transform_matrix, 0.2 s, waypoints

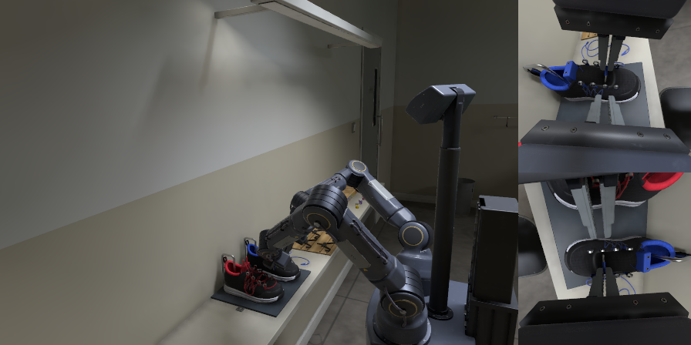R 507 -10 103, 34 4 -94, 94 0 34, 4. L 510 68 93, 25 -67 -69, -94 0 -34, 12. Base. Camera -37 1133 719, 48 -85 -23, -87 -48 -4
right matrix: -0.019 0.940 0.341 0.507 0.999 0.004 0.042 -0.010 0.038 0.341 -0.939 0.103; gripper: 0.004
left matrix: -0.226 -0.941 0.253 0.510 -0.739 -0.004 -0.673 0.068 0.634 -0.339 -0.695 0.093; gripper: 0.012
base: 0.000 0.000 0.000

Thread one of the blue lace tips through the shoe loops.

right matrix: -0.020 0.939 0.342 0.508 0.999 0.005 0.044 -0.009 0.039 0.343 -0.939 0.100; gripper: 0.000
left matrix: -0.222 -0.941 0.255 0.511 -0.742 -0.006 -0.670 0.065 0.632 -0.339 -0.697 0.089
